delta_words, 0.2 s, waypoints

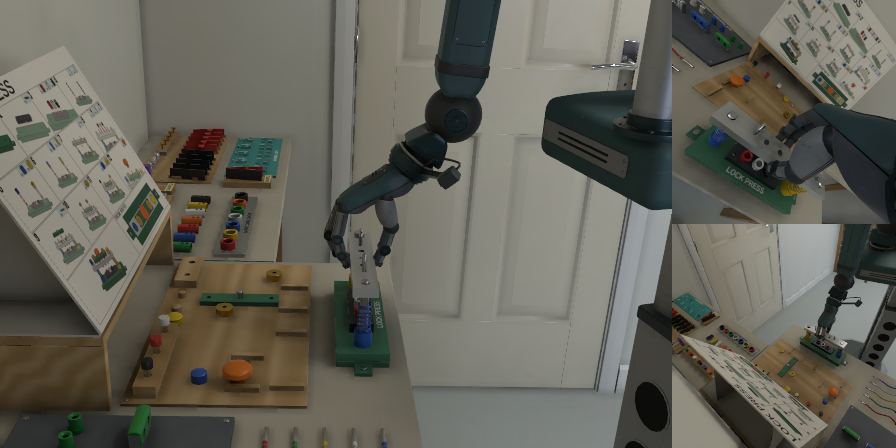R 49 449 1000, 0 100 -2, -100 0 4, 28, tips 14 26 124, 24 68 125, 6 69 125. Base. Camera 558, 1 37 93, 100 -3 0

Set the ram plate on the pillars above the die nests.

R right 1 down 12 tipaway 0 close 15t504532488i498484495m499485495 B500500500
